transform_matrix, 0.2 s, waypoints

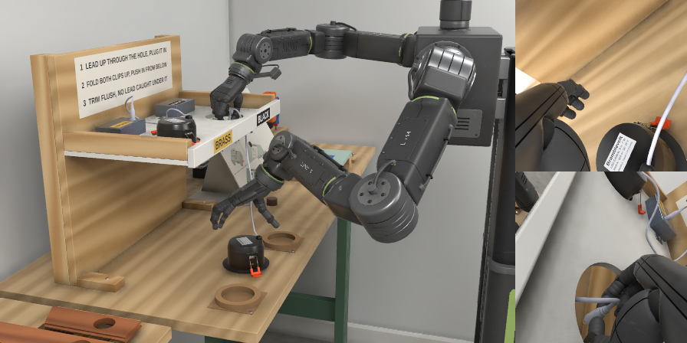R 566 24 268, 11 -5 -99, 41 91 0, 1, tips 14 28 91, 15 48 92, 5 37 56, -8 35 50, -18 34 45. L 463 232 90, 0 0 -100, -99 -14 0, 81, tips 13 27 93, 18 -108 91, 3 -104 94, -11 -101 94, -25 -87 85. Base. Camera 106 1460 588, 25 -93 -28, -97 -26 -1
right matrix: -0.906 0.409 0.112 0.566 0.406 0.913 -0.050 0.024 -0.122 0.000 -0.993 0.268; gripper: 0.001; thumb: 0.014 0.028 0.091; index: 0.015 0.048 0.092; middle: 0.005 0.037 0.056; ring: -0.008 0.035 0.050; little: -0.018 0.034 0.045
left matrix: 0.138 -0.990 0.003 0.463 -0.990 -0.138 0.002 0.232 -0.001 -0.004 -1.000 0.090; gripper: 0.081; thumb: 0.013 0.027 0.093; index: 0.018 -0.108 0.091; middle: 0.003 -0.104 0.094; ring: -0.011 -0.101 0.094; little: -0.025 -0.087 0.085
base: 0.000 0.000 0.000

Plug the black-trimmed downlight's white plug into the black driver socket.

right matrix: -0.906 0.409 0.111 0.566 0.406 0.913 -0.049 0.024 -0.122 0.001 -0.993 0.268; gripper: 0.000; thumb: 0.015 0.030 0.090; index: 0.015 0.044 0.091; ring: -0.008 0.035 0.049; little: -0.017 0.034 0.045
left matrix: 0.138 -0.990 0.003 0.464 -0.990 -0.138 0.002 0.232 -0.001 -0.003 -1.000 0.090; thumb: 0.013 0.031 0.089; index: 0.018 -0.109 0.090; middle: 0.003 -0.111 0.091; ring: -0.011 -0.109 0.089; little: -0.025 -0.105 0.071
